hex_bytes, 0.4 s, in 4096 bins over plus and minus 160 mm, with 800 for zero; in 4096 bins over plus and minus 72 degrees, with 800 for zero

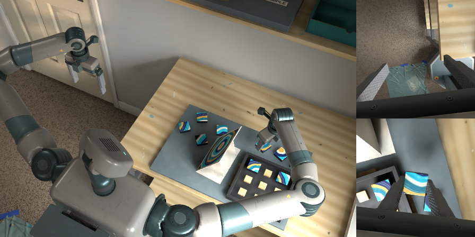R 354 1491 915, -10 99 14, 81 0 59, 49. L -388 1277 1083, 0 100 0, 89 0 -46, 128. Base. Camera 1578, -1 82 58, 100 1 0

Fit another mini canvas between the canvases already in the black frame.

6A270278B8B0800419A6F800800800800800800000800800800
